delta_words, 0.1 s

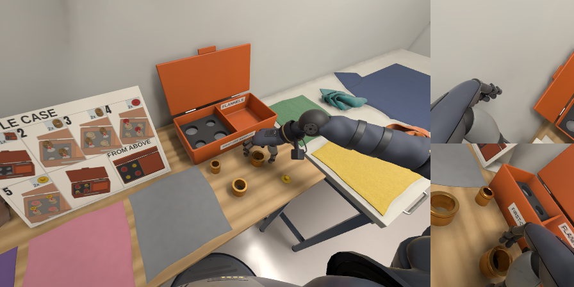R 158 501 359, 0 100 1, -92 -1 40, 72, tips 15 4 124, 24 91 125, 6 90 125, -10 40 66, -22 39 60. L -189 -13 452, 0 100 0, 14 0 -99, 96, tips 15 12 123, 21 -106 124, 4 -106 125, -13 -107 122, -28 -104 102. Base. Head -8 50. Camera 1385, 0 77 64, 100 0 0

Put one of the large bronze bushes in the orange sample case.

R right 0 tipaway 0 close 4t500504500i500496500m500496500r500500500l501500500 L right 0 B500500500
